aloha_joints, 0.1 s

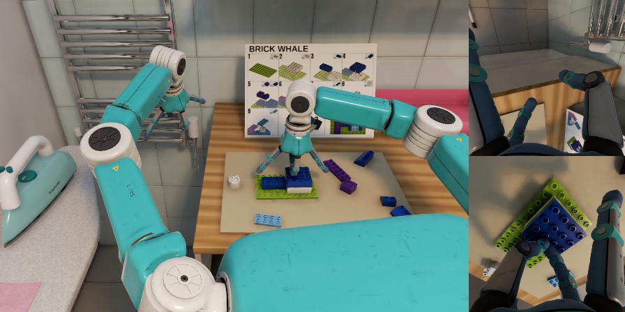R joints 100 26 -66 76 94 -98 -103, 494 -15 66, 1 1 -100, -99 11 0, 0, tips 0 -5 123, 86 0 117, 0 3 121, -88 0 116. L joints 99 48 -67 55 -97 86 62, 680 281 140, 36 0 -93, 77 56 30, 46, tips 0 30 123, 96 0 108, 0 -30 123, -96 0 109. Torso joints 301. Base. Camera -261 229 667, 81 -10 -58, -13 -99 -1
[1.728, 0.834, -1.161, 0.953, -1.689, 1.506, 1.084, 0.37, 0.000, 0.030, 0.123, 0.096, 0.000, 0.108, 0.000, -0.030, 0.123, -0.096, 0.000, 0.109, 1.737, 0.451, -1.157, 1.323, 1.642, -1.708, -1.790, 0.00, 0.000, -0.005, 0.123, 0.086, 0.000, 0.117, 0.000, 0.003, 0.121, -0.088, 0.000, 0.116, 0.301, 0.000, 0.000, 0.000]

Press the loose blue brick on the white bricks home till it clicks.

[1.732, 0.827, -1.162, 0.939, -1.689, 1.506, 1.077, 0.36, 0.000, 0.030, 0.123, 0.095, 0.000, 0.109, 0.000, -0.030, 0.123, -0.096, 0.000, 0.108, 1.720, 0.447, -1.170, 1.320, 1.633, -1.698, -1.798, 0.00, 0.000, 0.005, 0.118, 0.085, 0.000, 0.117, 0.000, -0.009, 0.115, -0.083, 0.000, 0.118, 0.301, 0.000, 0.000, 0.000]
